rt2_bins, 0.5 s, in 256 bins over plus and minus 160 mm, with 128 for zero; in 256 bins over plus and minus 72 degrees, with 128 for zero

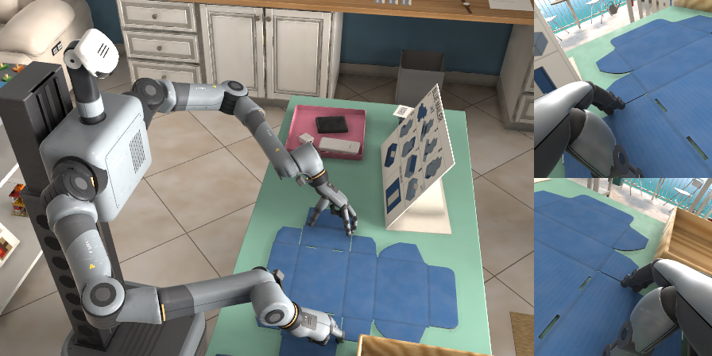R 695 -246 802, -8 30 -95, 99 10 -6, 96, tips 17 -11 122, 29 104 124, 6 110 123, -13 40 67. L 677 126 802, -6 -33 -94, -100 1 5, 96, tips 17 11 122, 29 -104 124, 6 -110 123, -13 -40 67. Base. Camera 809 -1076 1985, -20 74 -64, 97 25 -2

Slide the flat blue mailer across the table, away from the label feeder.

0 128 128 128 128 128 128 0 128 128 128 128 128 128 128 126 129 128 128 128 128 128 128 128 128 128 0 128 128 128 128 128 128 128 129 129 128 128 128 68 128 128
